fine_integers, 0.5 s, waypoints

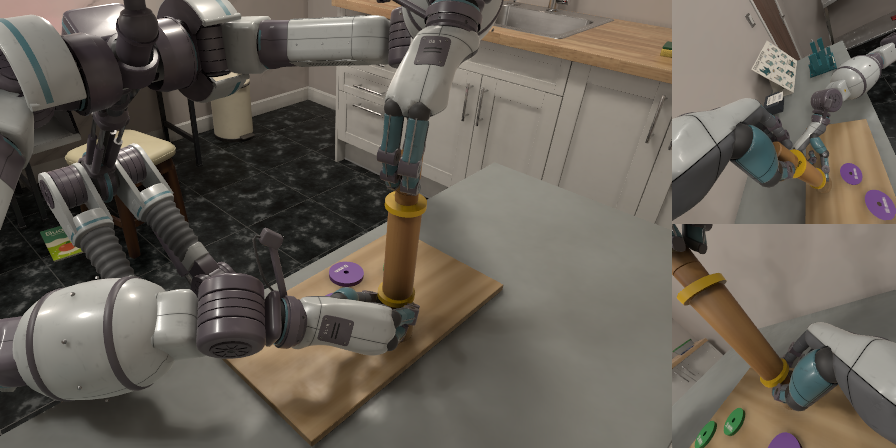R 825 -22 882, -15 87 -46, 98 17 0, 10, tips 25 37 153, 30 80 156, 9 56 79. L 824 -16 1105, -1 1 -100, -39 92 2, 23, tips 22 -36 153, 34 -77 154, 8 -82 154. Camera 1159 -514 1411, -56 62 -55, 73 68 2
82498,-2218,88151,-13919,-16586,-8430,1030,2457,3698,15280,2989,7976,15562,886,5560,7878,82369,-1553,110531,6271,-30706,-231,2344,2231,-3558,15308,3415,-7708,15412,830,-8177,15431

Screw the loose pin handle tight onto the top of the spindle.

82455,-2090,88395,-13896,-16614,-8477,0,2637,6635,14272,2944,4765,14170,886,5566,7874,82335,-1449,110612,19150,-24934,-120,4275,2103,-2446,15227,3396,-8804,15414,830,-8777,15431
